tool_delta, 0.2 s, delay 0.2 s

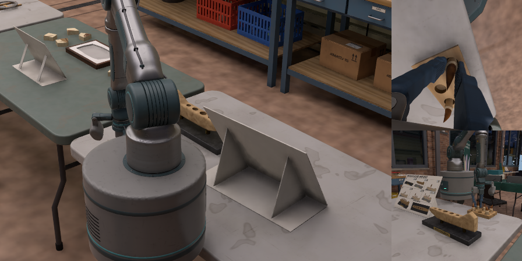R -244 1188 1920, 0 100 0, -100 0 0, 23. Base. Camera 1229, 0 49 87, 100 0 0

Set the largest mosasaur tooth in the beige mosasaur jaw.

R482491439500500497477 B500500500
